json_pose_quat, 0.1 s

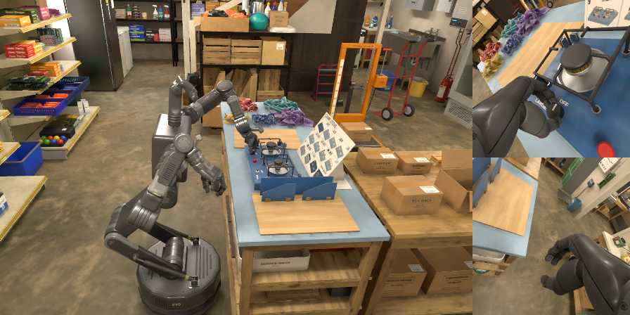R 204 -465 243, 0 0 -100, 94 -34 0, 26, tips 15 26 125, 24 67 125, 6 68 125, -10 40 66, -21 39 60. L 442 171 74, 5 -6 -100, -49 -87 2, 24, tips 16 -28 124, 24 -66 125, 6 -67 125, -10 -43 56, -22 -42 51. Base. Camera 185 -1485 962, 9 87 -49, 100 -8 3
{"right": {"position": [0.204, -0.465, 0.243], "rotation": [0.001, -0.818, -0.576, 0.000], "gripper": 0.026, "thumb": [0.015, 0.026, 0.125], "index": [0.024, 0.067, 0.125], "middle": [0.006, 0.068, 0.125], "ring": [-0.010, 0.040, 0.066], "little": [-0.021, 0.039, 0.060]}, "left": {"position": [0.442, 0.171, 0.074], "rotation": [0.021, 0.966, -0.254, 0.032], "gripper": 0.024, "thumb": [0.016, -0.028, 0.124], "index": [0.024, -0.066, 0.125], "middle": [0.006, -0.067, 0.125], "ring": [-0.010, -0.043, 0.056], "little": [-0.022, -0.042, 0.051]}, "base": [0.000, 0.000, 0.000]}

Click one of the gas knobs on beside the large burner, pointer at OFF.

{"right": {"position": [0.203, -0.465, 0.243], "rotation": [0.001, -0.818, -0.576, -0.001], "thumb": [0.015, 0.026, 0.124], "index": [0.023, 0.067, 0.125], "little": [-0.021, 0.039, 0.059]}, "left": {"position": [0.442, 0.171, 0.075], "rotation": [0.022, 0.966, -0.254, 0.031], "gripper": 0.027, "thumb": [0.016, -0.026, 0.124], "index": [0.024, -0.068, 0.125], "middle": [0.006, -0.069, 0.125], "little": [-0.021, -0.041, 0.051]}}
